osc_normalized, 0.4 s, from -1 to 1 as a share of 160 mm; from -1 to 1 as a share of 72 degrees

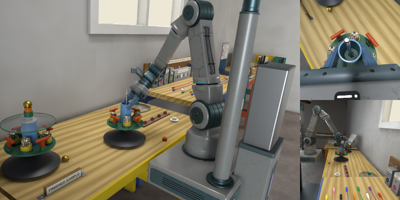R 464 13 184, 30 59 -75, 89 -46 0, 52. Base. Camera -296 884 570, 56 -78 -29, -80 -60 7

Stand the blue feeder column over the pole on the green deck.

[-0.003, -0.004, -0.005, 0.000, 0.000, 0.000, -0.21, 0.000, 0.000, 0.000]
